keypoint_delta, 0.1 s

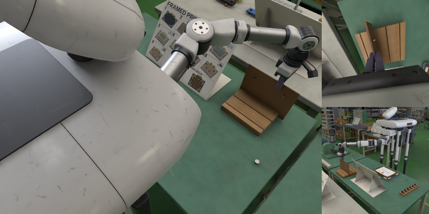R 480 761 694, -1 100 -1, -72 -1 -69, 4. Base. Camera 931, 1 80 61, 100 -1 0

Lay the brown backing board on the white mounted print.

R500496500497501497503501503 B500500500
